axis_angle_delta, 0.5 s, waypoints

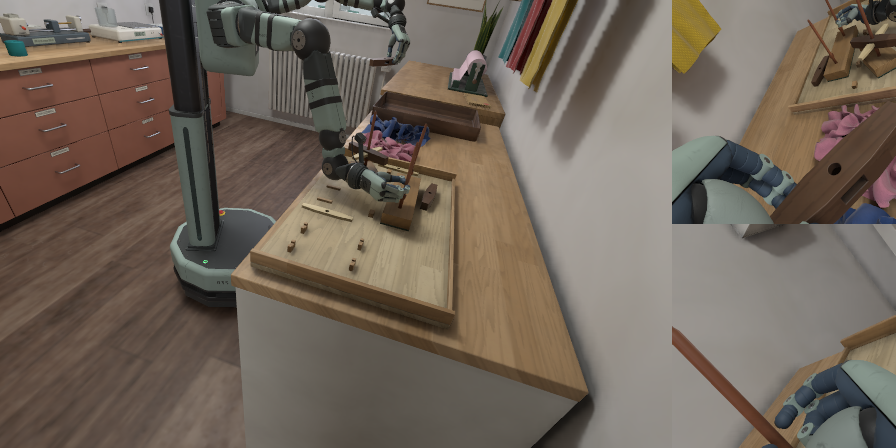R 528 -643 904, 99 -14 3, -14 -99 0, 8, tips 15 22 90, 16 50 92, 6 36 59, -8 35 52. L 618 23 1073, -17 -9 -98, -44 90 0, 18, tips 16 -23 105, 18 -54 106, 5 -52 105, -9 -36 47. Base. Camera 236 -1305 1255, 16 81 -57, 99 -11 12

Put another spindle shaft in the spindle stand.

right position: -1.2 0.2 0.2; rotation: 0.75 -0.67 0.02 0.5; gripper: 1.3; thumb: 0.0 -0.1 0.0; index: -0.2 0.8 -0.1; middle: 0.0 0.0 0.4; ring: 0.0 -0.1 0.3
left position: 0.0 0.1 0.0; rotation: -0.99 -0.14 -0.05 0.3; gripper: 0.3; thumb: -0.2 -3.0 -1.3; index: -0.1 1.8 -0.8; middle: 0.0 1.0 -0.4; ring: 0.0 0.0 0.0
base: 0.0 0.0 0.0
